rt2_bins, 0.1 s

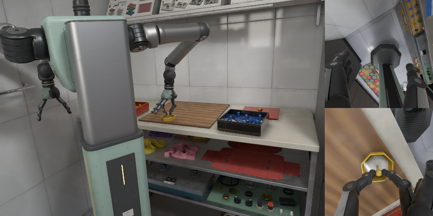R 254 -500 60, 0 12 -99, 4 99 12, 10, tips 0 -15 146, 23 102 130, 0 13 147, -23 98 133. L 371 135 166, 0 0 -100, -4 -100 0, 126, tips 0 76 145, 23 -74 147, 0 -74 147, -23 -74 147. Base. Camera -961 277 495, 82 -50 -27, -53 -84 -7

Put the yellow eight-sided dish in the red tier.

0 128 128 136 128 128 128 255 128 130 127 128 128 128 128 126 128 128 126 129 128 128 128 128 128 128 0 128 128 128 128 128 128 128 128 128 128 128 128 128 128 128
